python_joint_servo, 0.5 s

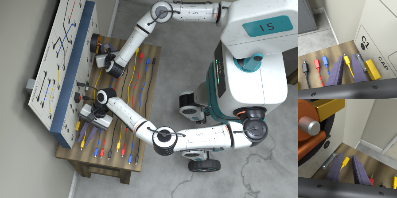R joints 90 5 -125 61 -110 95 -45, 593 -261 38, 19 -76 -62, -97 -25 0, 28. L joints 83 8 -102 55 -128 85 -58, 675 203 41, 40 52 -76, 88 -43 18, 23. Torso joints 327. Camera 503 537 1464, -7 -35 -93, -100 1 7
right.servo_j([1.578, 0.095, -2.184, 1.064, -1.927, 1.662, -0.785])
right.gripper.move(0.028)
left.servo_j([1.457, 0.147, -1.788, 0.954, -2.237, 1.475, -1.017])
left.gripper.move(0.023)
torso.move(0.327)

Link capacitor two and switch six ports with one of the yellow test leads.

right.servo_j([1.535, 0.072, -2.194, 1.002, -1.939, 1.634, -0.795])
left.servo_j([1.426, 0.122, -1.799, 0.895, -2.247, 1.436, -1.024])
